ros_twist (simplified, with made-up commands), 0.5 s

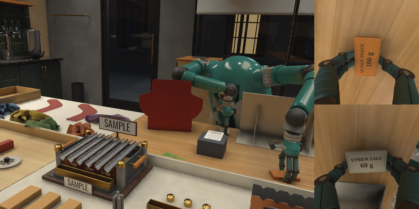R 293 93 17, 0 0 -100, -88 -48 1, 86, tips 0 -52 147, 12 52 147, -12 52 147. L 555 496 17, 0 0 -100, -80 -60 0, 51, tips 0 34 145, 12 -34 146, -12 -34 146. Base. Camera 1578 723 530, -72 -65 -26, -68 73 4

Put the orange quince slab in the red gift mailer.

right_twist: {linear: {x: -0.002, y: 0.000, z: 0.019}, angular: {x: 0.00, y: 0.00, z: 0.00}}
right_gripper: {position: 0.070}
right_thumb: {thumb_x: 0.000, thumb_y: 0.013, thumb_z: -0.002}
right_index: {index_x: 0.000, index_y: -0.008, index_z: 0.000}
right_middle: {middle_x: 0.000, middle_y: -0.010, middle_z: 0.000}
left_twist: {linear: {x: 0.000, y: 0.000, z: 0.018}, angular: {x: 0.00, y: 0.00, z: 0.00}}
left_gripper: {position: 0.036}
left_thumb: {thumb_x: 0.000, thumb_y: 0.000, thumb_z: 0.000}
left_index: {index_x: 0.000, index_y: 0.000, index_z: 0.000}
left_middle: {middle_x: 0.000, middle_y: 0.000, middle_z: 0.000}
cmd_vel: {linear: {x: 0.000, y: 0.000}, angular: {z: 0.000}}
